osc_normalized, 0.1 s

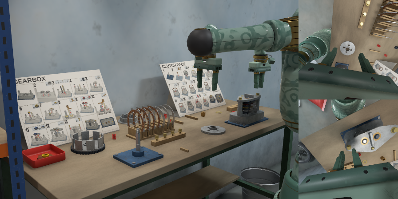R 369 -139 171, -1 1 -100, 18 98 0, 24. L 377 267 217, 1 0 -100, 100 -2 1, 67. Base. Camera -477 1365 466, 72 -65 -22, -67 -74 0

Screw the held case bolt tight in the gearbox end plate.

[-0.008, -0.096, 0.086, 0.000, 0.000, 0.000, 0.28, 0.000, 0.000, 0.000, 0.000, 0.000, 0.000, -0.22, 0.000, 0.000, 0.000]
